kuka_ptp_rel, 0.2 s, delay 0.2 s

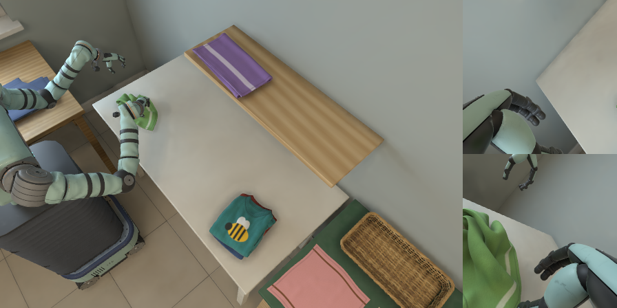R joints 53 19 -38 91 53 -73 37, 565 31 97, 15 13 -98, 75 63 20, 43, tips 13 12 105, 18 67 106, 3 67 106. L joints 37 23 9 98 51 -102 37, 596 315 126, 11 0 -99, -99 0 -11, 43, tips 12 -12 105, 18 -67 106, 4 -68 105. Torso joints 231. Base. Camera 276 -950 1276, 33 39 -86, 77 -63 0

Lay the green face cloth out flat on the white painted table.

R: PTP_REL {A1 -1.10, A2 -2.81, A3 0.42, A4 0.34, A5 -5.25, A6 -6.29, A7 9.45}
R: GRIP(43.5)
L: GRIP(43.5)
